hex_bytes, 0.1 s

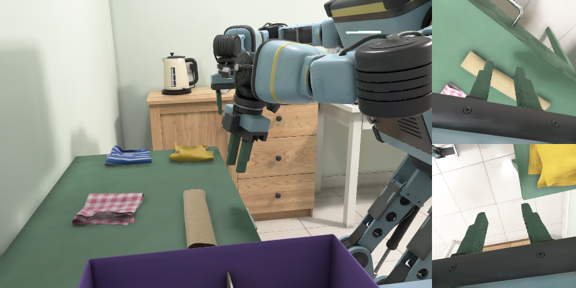R 35 241 1217, 0 100 0, -99 0 -12, 50. L 35 275 781, -21 98 4, 47 14 -87, 31. Base. Camera 1153, -1 28 96, 100 4 0

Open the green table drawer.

8008008008008008008C185C8017E88087AF749B7B800800800
